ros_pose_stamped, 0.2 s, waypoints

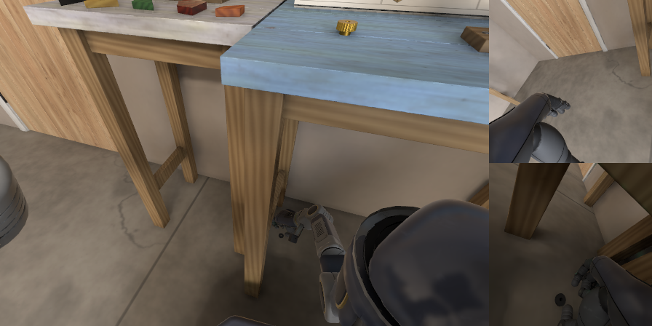R 443 -437 25, 0 0 -100, 97 26 0, 19, tips 16 23 106, 17 69 107, 6 43 74, -10 40 66, -21 39 59. L 423 389 578, 0 0 -100, -100 0 0, 96, tips 15 12 123, 21 -106 124, 4 -106 125, -13 -107 122, -28 -104 102. Base. Camera 102 -44 882, 62 -39 -68, -53 -85 0
right_pose: {position: {x: 0.4430, y: -0.4369, z: 0.0249}, orientation: {x: 0.608, y: 0.794, z: 0.000, w: 0.000}}
right_gripper: {position: 0.0186}
right_thumb: {thumb_x: 0.0164, thumb_y: 0.0228, thumb_z: 0.1064}
right_index: {index_x: 0.0171, index_y: 0.0692, index_z: 0.1075}
right_middle: {middle_x: 0.0058, middle_y: 0.0435, middle_z: 0.0743}
right_ring: {ring_x: -0.0103, ring_y: 0.0404, ring_z: 0.0658}
right_little: {little_x: -0.0210, little_y: 0.0394, little_z: 0.0594}
left_pose: {position: {x: 0.4230, y: 0.3889, z: 0.5775}, orientation: {x: 0.707, y: -0.707, z: -0.001, w: 0.000}}
left_gripper: {position: 0.0960}
left_thumb: {thumb_x: 0.0151, thumb_y: 0.0120, thumb_z: 0.1231}
left_index: {index_x: 0.0211, index_y: -0.1057, index_z: 0.1242}
left_middle: {middle_x: 0.0040, middle_y: -0.1062, middle_z: 0.1253}
left_ring: {ring_x: -0.0125, ring_y: -0.1069, ring_z: 0.1216}
left_little: {little_x: -0.0281, little_y: -0.1044, little_z: 0.1022}
base: {forward: 0.0000, left: 0.0000, turn_left: 0.000}

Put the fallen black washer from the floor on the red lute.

right_pose: {position: {x: 0.4422, y: -0.4365, z: 0.0234}, orientation: {x: 0.608, y: 0.794, z: 0.000, w: 0.000}}
right_gripper: {position: 0.0179}
right_thumb: {thumb_x: 0.0169, thumb_y: 0.0241, thumb_z: 0.1064}
right_index: {index_x: 0.0162, index_y: 0.0700, index_z: 0.1074}
right_middle: {middle_x: 0.0065, middle_y: 0.0440, middle_z: 0.0742}
right_ring: {ring_x: -0.0094, ring_y: 0.0404, ring_z: 0.0661}
right_little: {little_x: -0.0205, little_y: 0.0394, little_z: 0.0595}
left_pose: {position: {x: 0.4229, y: 0.3891, z: 0.5774}, orientation: {x: 0.707, y: -0.707, z: -0.002, w: 0.001}}
base: {forward: 0.0001, left: 0.0001, turn_left: 0.000}
